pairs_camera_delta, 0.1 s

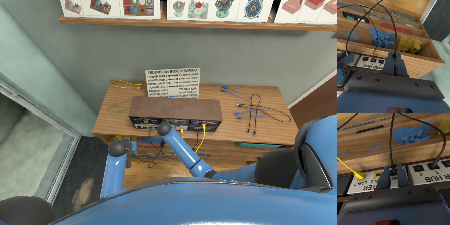R -15 118 903, 2 15 99, -100 -5 3, 22. L -211 185 792, 0 15 99, -100 0 0, 10. Base. Camera 873, 0 -53 -85

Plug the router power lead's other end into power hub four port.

R: position x=-1 y=-2 z=-22 rotation rx=+0.0 ry=+0.1 rz=+0.1 | L: position x=+1 y=-1 z=+1 grip=-10 | base forward=+0 left=+0 turn_left=+0.0
